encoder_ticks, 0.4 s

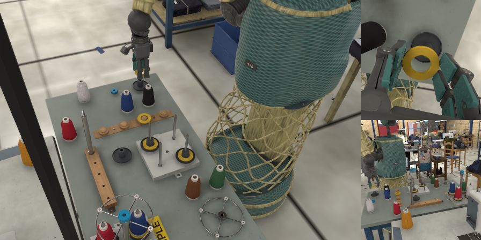R joints 158 20 -2 134 -40 -28 45, 519 -310 99, 0 1 -100, -31 -95 -1, 52. Torso joints 532. Base. Camera 1147 662 980, -47 -52 -71, -78 62 6
3851,2280,2022,3574,1591,1727,2558,52,532,0,0,2048

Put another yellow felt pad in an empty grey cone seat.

3806,2267,1994,3575,1568,1784,2567,52,532,0,0,2048
